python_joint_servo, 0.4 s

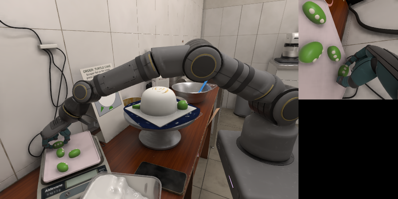R joints -17 55 -14 58 30 26 -63, 710 118 879, 32 -31 -90, 70 71 1, 18, tips 13 18 104, 13 60 105, 5 36 61. Torso joints 488. Base. Camera 324 469 1182, 20 -91 -35, -98 -20 -3
arm.servo_j([-0.305, 0.952, -0.251, 1.014, 0.529, 0.449, -1.100])
arm.gripper.move(0.018)
arm.move_thumb(0.013, 0.018, 0.104)
arm.move_index(0.013, 0.060, 0.105)
arm.move_middle(0.005, 0.036, 0.061)
torso.move(0.488)
base.move(0.000, 0.000, 0.000)

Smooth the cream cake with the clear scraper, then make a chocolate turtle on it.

arm.servo_j([-0.314, 0.926, -0.262, 1.023, 0.521, 0.466, -1.087])
arm.gripper.move(0.003)
arm.move_thumb(0.013, 0.023, 0.104)
arm.move_index(0.014, 0.055, 0.104)
arm.move_middle(0.005, 0.036, 0.058)
